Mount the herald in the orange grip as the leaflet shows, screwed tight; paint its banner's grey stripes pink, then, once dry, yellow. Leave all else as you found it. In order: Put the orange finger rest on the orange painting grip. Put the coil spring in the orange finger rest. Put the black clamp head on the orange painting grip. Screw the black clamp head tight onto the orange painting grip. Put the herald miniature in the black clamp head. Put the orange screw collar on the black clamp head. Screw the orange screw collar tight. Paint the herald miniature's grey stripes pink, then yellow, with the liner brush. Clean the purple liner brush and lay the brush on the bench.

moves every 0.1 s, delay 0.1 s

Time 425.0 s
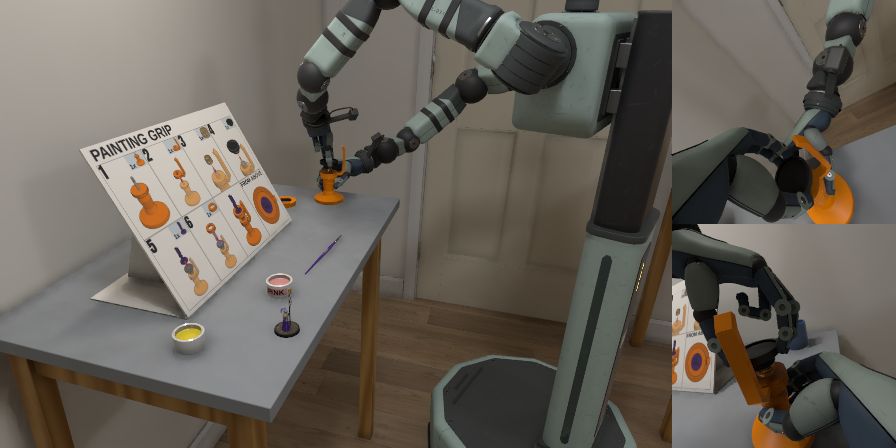C523 R495603555466541416407496536024t514521604i519558605m503557605r491556601e592548601 L495586555515599501508500400039t513487604i520435605m504435605r491464547e525489513

L501500500500513500500
L501500500500513500500
L501500500500509500500
hold
hold
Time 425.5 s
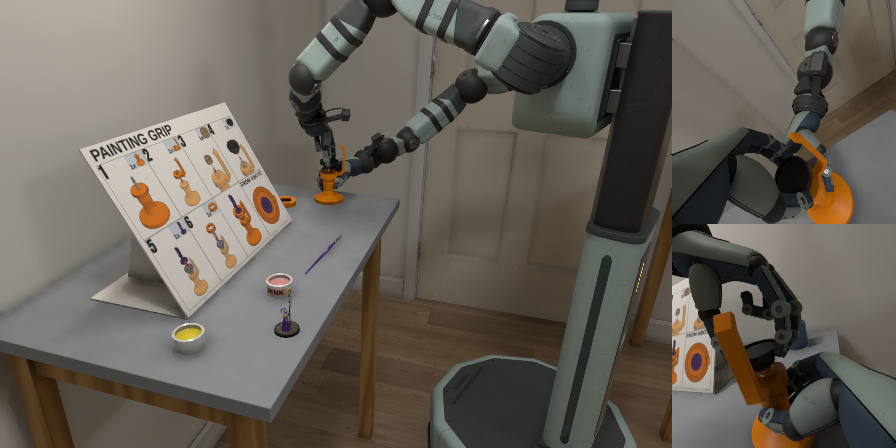C523 R495603555466541416407496536024t514521604i519558605m503557605r491556601e592548601 L495586555515599498489500401039t513487604i520436605m505435605r491464547e523492512

L501500500500506500500t498478495i499510498m500512497
L501500500500510500500t498477495i499511498m500513497
L500500500500508500500
L500500500500504500500
hold
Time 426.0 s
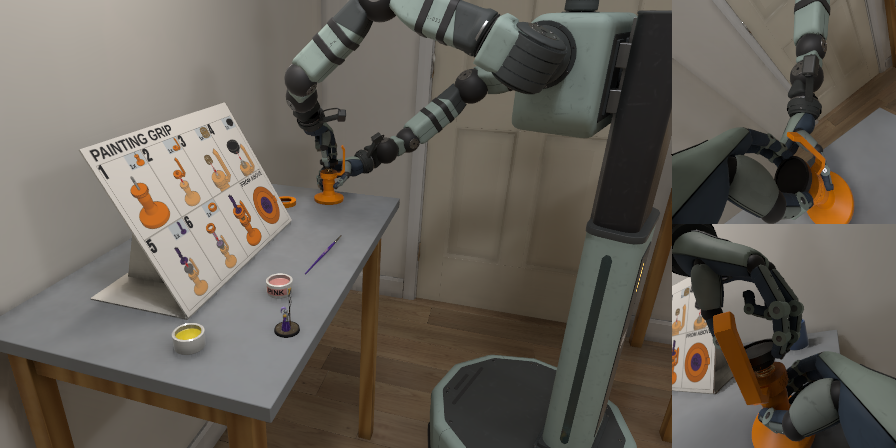C523 R495603555466541416407496536024t514521604i519558605m503556605r491556601e592548601 L495586555515599497480500402039t513487604i520436605m504435605r491464547e522495512

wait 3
L500500500
hold
hold
L500500500500504500500
L500500500500508500500
